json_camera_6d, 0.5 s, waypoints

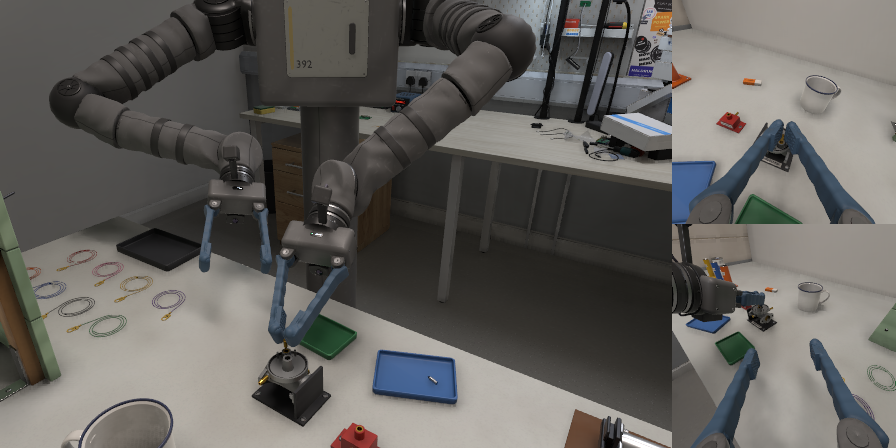R -161 59 755, 12 76 -63, -97 -5 -25, 80. L -64 137 594, -29 77 -57, -94 -13 30, 3. Camera 469, 0 -90 -43
{"right": {"position": [-0.161, 0.059, 0.755], "rotation": [0.226, -0.643, -0.732, -0.966, -0.052, -0.253], "gripper": 0.080}, "left": {"position": [-0.064, 0.137, 0.594], "rotation": [-0.158, -0.624, -0.765, -0.943, -0.134, 0.304], "gripper": 0.003}}

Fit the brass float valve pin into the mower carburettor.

{"right": {"position": [-0.161, 0.059, 0.755], "rotation": [0.227, -0.643, -0.732, -0.966, -0.052, -0.254], "gripper": 0.080}, "left": {"position": [-0.064, 0.144, 0.597], "rotation": [-0.158, -0.624, -0.765, -0.943, -0.134, 0.304], "gripper": 0.000}}
